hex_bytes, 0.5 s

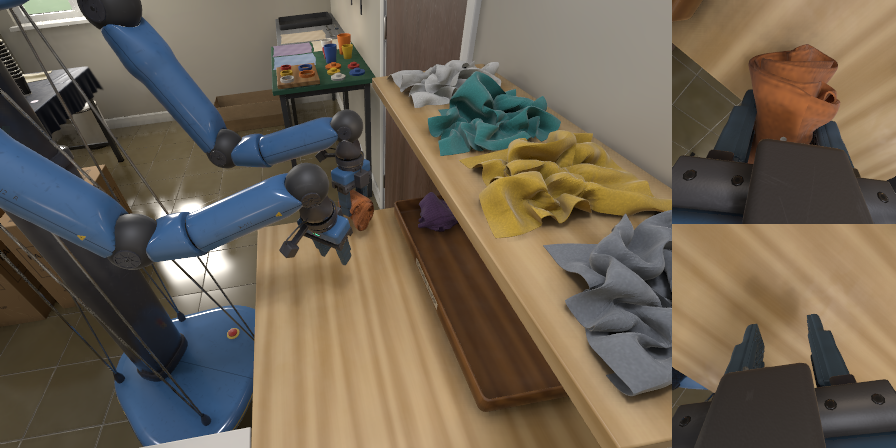R -46 564 568, 14 97 22, 84 1 -55, 44. L 2 596 774, 3 100 -4, -71 0 -70, 49. Base. Camera 668, -5 65 76, 100 8 0

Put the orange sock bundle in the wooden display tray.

80080080080080080088E8008008008008008007BD8AB7228A8
